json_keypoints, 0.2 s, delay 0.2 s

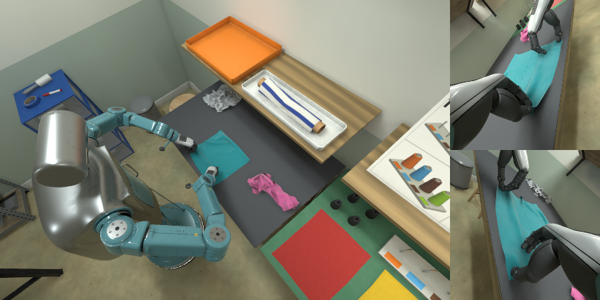R 442 -101 15, 1 0 -100, 77 64 1, 45, tips 15 17 124, 21 77 125, 4 77 125. L 440 121 32, 0 0 -100, -76 65 0, 0, tips 15 -44 122, 20 -54 124, 5 -52 123. Base. Camera 343 -572 1073, 21 47 -86, 79 -60 -13
{"right": {"points": [441.0, -101.0, 134.5, 416.8, -121.5, 14.4, 466.5, -80.2, 14.7], "thumb": [15.4, 17.5, 123.6], "index": [21.4, 76.9, 125.1], "middle": [4.3, 77.3, 125.0]}, "left": {"points": [440.3, 121.4, 152.4, 432.4, 127.3, 32.4, 447.7, 114.4, 32.4], "thumb": [14.5, -43.7, 122.5], "index": [20.4, -54.4, 124.2], "middle": [4.6, -51.7, 123.1]}, "base": [0.0, 0.0, 0.000]}

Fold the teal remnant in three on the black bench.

{"right": {"points": [442.6, -99.5, 130.5, 433.3, -107.5, 10.5, 452.0, -92.0, 10.5], "thumb": [17.3, 45.3, 117.6], "index": [20.5, 57.5, 121.1], "middle": [4.3, 67.0, 122.7]}, "left": {"points": [440.6, 121.2, 151.9, 432.7, 127.2, 31.9, 448.0, 114.3, 31.9], "thumb": [18.1, -63.3, 113.4], "index": [19.7, -40.2, 118.0], "middle": [4.8, -47.7, 121.0]}, "base": [0.1, 0.0, 0.000]}
